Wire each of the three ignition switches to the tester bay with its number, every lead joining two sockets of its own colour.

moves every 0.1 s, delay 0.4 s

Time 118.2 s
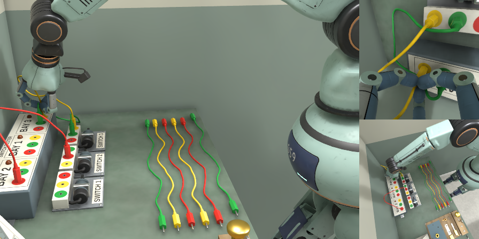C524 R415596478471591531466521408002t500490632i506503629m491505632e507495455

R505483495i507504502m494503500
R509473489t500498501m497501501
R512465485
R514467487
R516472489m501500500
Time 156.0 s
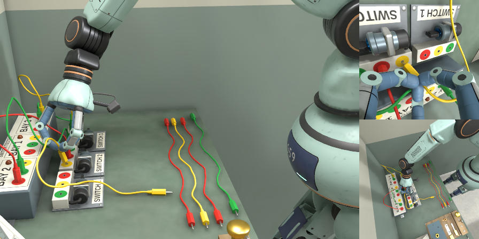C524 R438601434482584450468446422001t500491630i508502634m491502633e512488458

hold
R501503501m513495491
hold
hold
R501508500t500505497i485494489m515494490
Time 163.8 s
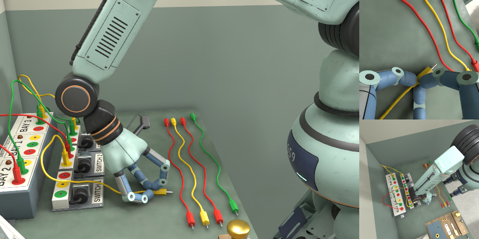C524 R488617418553585498540473412007t500487632i508505629m490506632e508497434

R501491500t500503499i496498498m505497497
R500498500
Rt500504499
Rt500504498i497498498
Rm505496496
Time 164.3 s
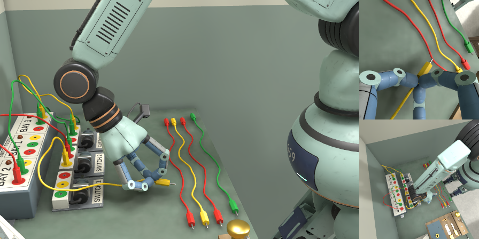C524 R488610418553585498540473412002t500490631i506504630m492505631e511492434

R497490500501502503500t500504498i496498498m506496496
R493477501502504506500
R489465501504506509500
R485455501505507512500
R484451501505508513500
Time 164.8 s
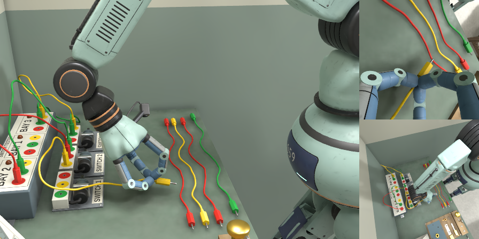C524 R488608418552586498539474412001t500490631i506503630m492505631e512491434

R484449501505509514500
R484450501505508514500
R483450502505508514500
R480456502505509514500
R476464502505509514500
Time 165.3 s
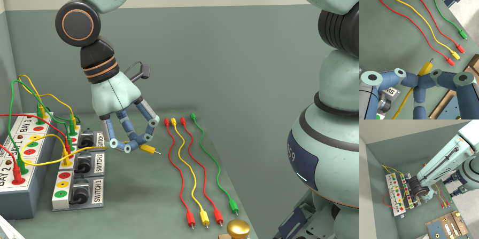C524 R479585419531595500531490405001t500490632i506503630m492505632e526472437

R470474502505508514500
R464482502505508514500
R462488502505509515500t500505497i495497497m507495495
R460491503505509516500
R460496503506509515500m508495494
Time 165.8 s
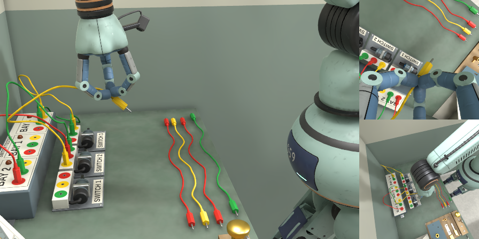C524 R466563420504600505516505401001t500490632i506503630m492505632e538462439

R459501503506510515500t500507496i493496495m509494493
R459505503505509516500
R460509503505509516500
R466518504506509515500m510493493
R473529505506508514500
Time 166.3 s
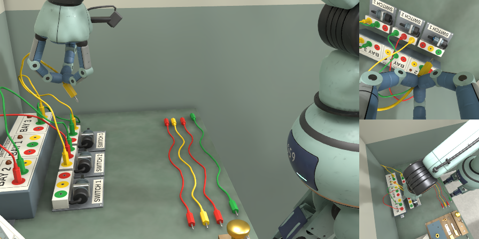C524 R441559421476596518493516402001t500491632i505503630m492505632e533466437

R482539505504507513500
R491546505503506511500
R496545504503503507500
R498539502502501504500
R500528501i493496495m509494493
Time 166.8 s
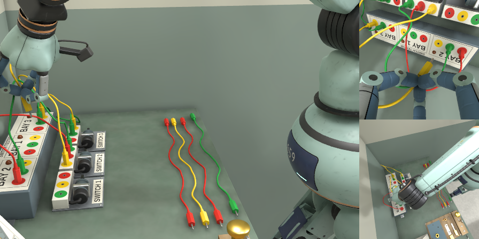C524 R426570424458586529474520405000t500491632i506503631m493505633e524476432

R501519500t500506497i495497497m507495495
R501510500
Rt500506496m507495494
Ri494497496m508495494
hold
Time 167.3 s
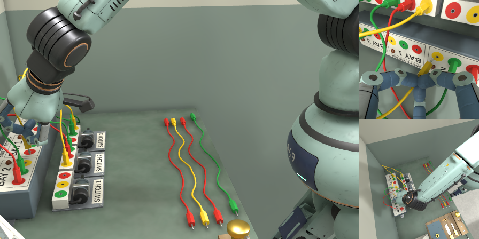C524 R425589425453582533470520407000t500491633i506503631m493505633e518484429

hold
R496502499499501501500
R493505498497502503500
R493506499
R494505500499501501500
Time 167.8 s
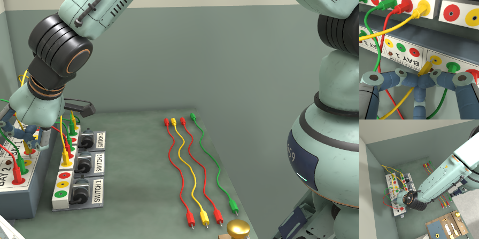C524 R425589425453582533470520407000t500491633i505503631m493505633e518484429

R495504500
R496504499
R498503499499500499500
R501502499497500498500t500506496
R504502498495500495500t500507495i493496495m509494492
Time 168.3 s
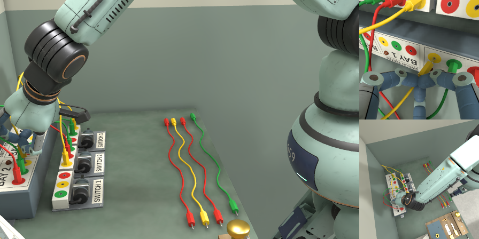C524 R421592424451581532467517407000t500491633i505503631m493505633e516487428

R506502497493500492500t500508495i492496495m510493492
R505503497493500492500t500508494i492495493m511493491
R503504498494500494500
R502504499
hold
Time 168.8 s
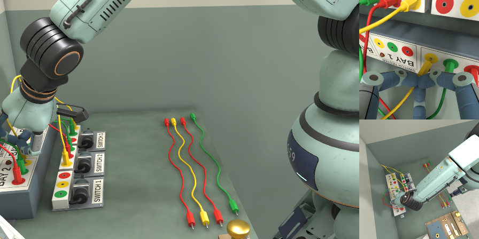C524 R422592423457587526468513406000t500491633i505503631m492505633e515487430

hold
hold
hold
R500506500t500509494i491495492m512492490
R500509500t500510493i490494491m513491489
